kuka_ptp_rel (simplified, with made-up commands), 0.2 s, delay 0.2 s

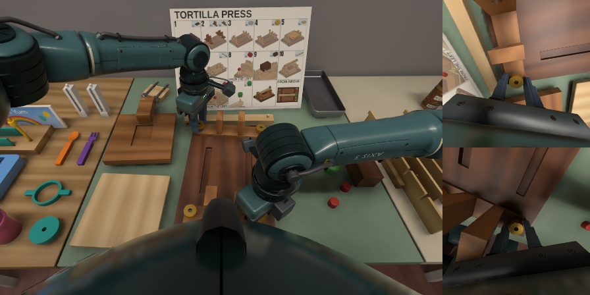R joints 75 33 -94 131 -108 90 64, 283 -81 66, 0 0 -100, 57 -82 0, 32. L joints 91 12 -110 66 100 -73 -65, 549 64 63, -1 1 -100, -89 45 1, 32. Torso joints 381. Base. Head 0 51. Camera 106 0 503, 63 0 -78, 0 -100 0

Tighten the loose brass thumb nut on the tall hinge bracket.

R: PTP_REL {A1 2.23, A2 -0.19, A3 -1.81, A4 0.19, A5 0.93, A6 -1.61, A7 -25.43}
L: PTP_REL {A1 0.94, A2 -0.20, A3 -1.48, A4 -0.14, A5 1.94, A6 0.79, A7 25.02}
SET_torso({t1 -1.6})
